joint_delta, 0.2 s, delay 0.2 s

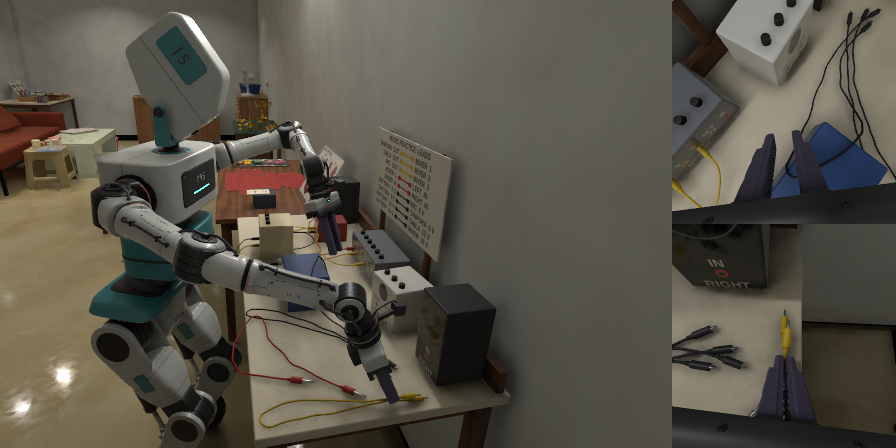R joints 84 32 -103 39 104 -53 -12, 713 -353 30, 39 11 -92, 27 -96 0, 3. L joints 109 29 -106 101 90 -67 50, 527 73 166, 32 -13 -94, -38 -93 0, 23. Torso joints 322. Base. Camera 661 -1071 696, -11 93 -36, 99 13 4

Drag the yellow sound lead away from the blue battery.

R485496505493497516496497 L500500500500500500499500
